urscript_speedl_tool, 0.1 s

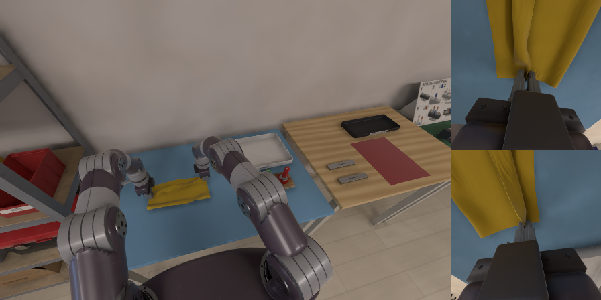R -104 801 533, 0 100 3, -20 -3 98, 2. L -371 811 440, 1 100 -3, 20 -3 -98, 11. Base. Camera 827, 0 74 67, 100 0 0

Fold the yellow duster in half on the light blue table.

speedl(in_tool([0.000, 0.000, 0.000, 0.00, 0.00, 0.00]), a=5) # right
rq_move(245) # right
speedl(in_tool([-0.001, -0.011, 0.003, 0.00, 0.00, 0.00]), a=5) # left
rq_move(239) # left
set_base([0.000, 0.000, 0.00])
